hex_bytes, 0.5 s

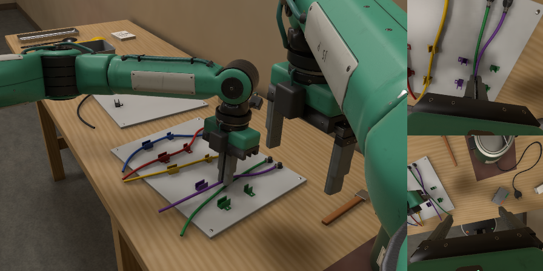R 133 293 439, 0 100 0, 48 0 -88, 110. L 50 488 663, -7 100 -7, 69 0 -72, 4. Camera 527, 0 50 86, 100 -1 0

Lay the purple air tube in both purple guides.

80080180080080080000088E69B7E67FB7CF803FF6
